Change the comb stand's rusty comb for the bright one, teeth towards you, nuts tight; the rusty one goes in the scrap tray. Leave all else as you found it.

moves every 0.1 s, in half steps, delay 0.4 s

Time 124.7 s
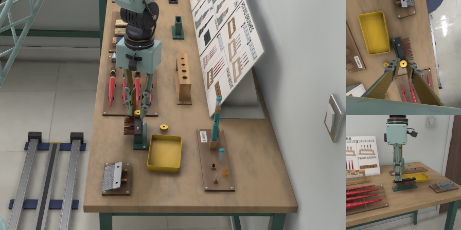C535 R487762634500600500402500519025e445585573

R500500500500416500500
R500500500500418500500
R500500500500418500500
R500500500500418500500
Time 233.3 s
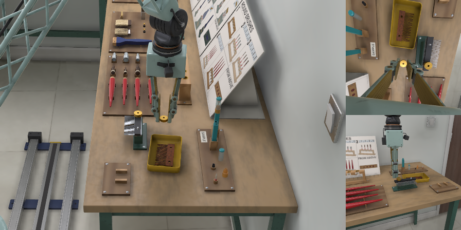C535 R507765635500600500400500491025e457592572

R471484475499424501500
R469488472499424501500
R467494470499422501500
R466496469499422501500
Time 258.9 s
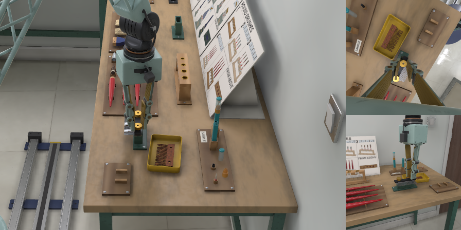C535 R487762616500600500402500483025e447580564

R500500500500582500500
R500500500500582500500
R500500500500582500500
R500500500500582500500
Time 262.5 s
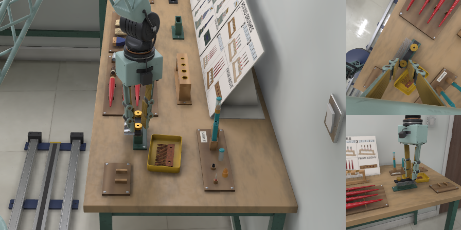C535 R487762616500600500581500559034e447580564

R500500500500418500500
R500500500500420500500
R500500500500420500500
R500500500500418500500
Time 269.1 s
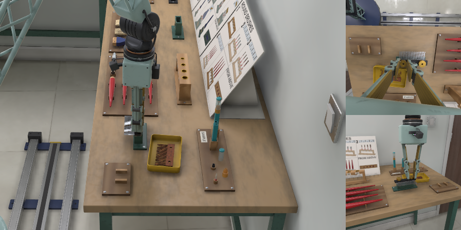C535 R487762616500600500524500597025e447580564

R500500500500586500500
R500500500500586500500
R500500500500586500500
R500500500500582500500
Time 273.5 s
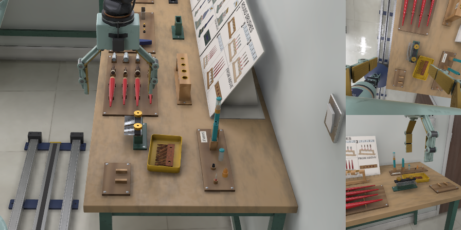C535 R472735616500600500600500507176e428564549

done
